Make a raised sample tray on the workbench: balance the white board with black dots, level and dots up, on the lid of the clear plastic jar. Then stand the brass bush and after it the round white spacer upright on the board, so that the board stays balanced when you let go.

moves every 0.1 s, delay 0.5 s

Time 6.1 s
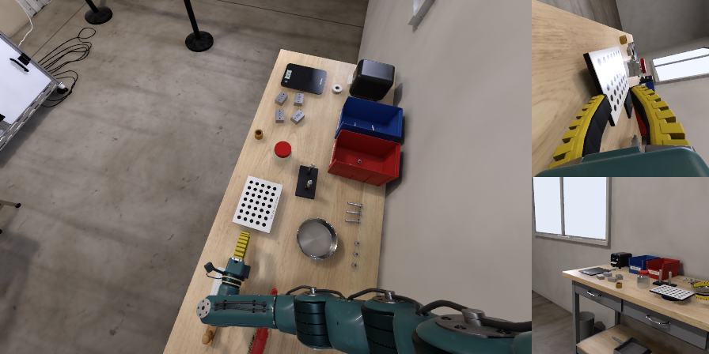C569 R483688267526521594506402520031e525625222

hold
R500500501
hold
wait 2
R500505502
R500510505
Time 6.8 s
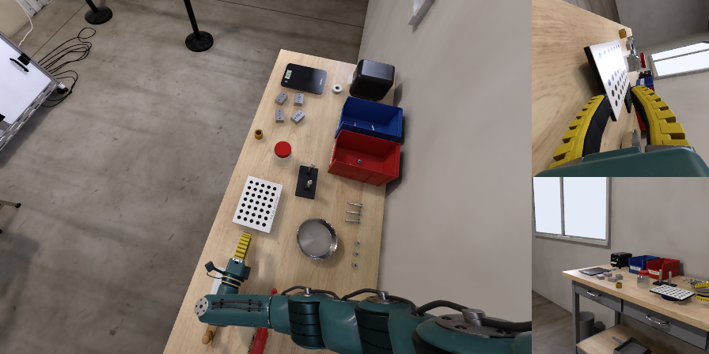C569 R484688267528521594506402520031e524625222

R500515507
R501517508
R501514508
R502509508
R502505508
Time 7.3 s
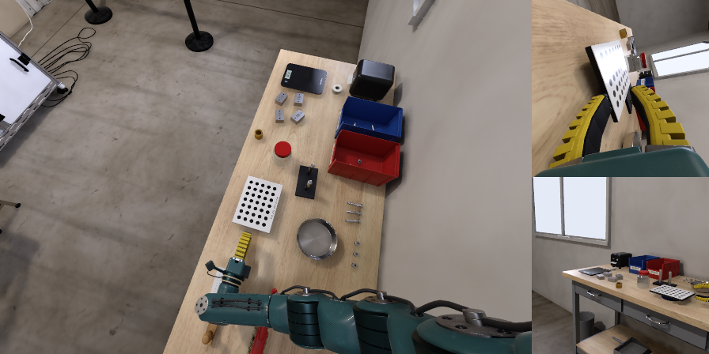C569 R484690268528521594506402520031e522625222

R504503510
R504501513
R504500515
R505500518
R505500519
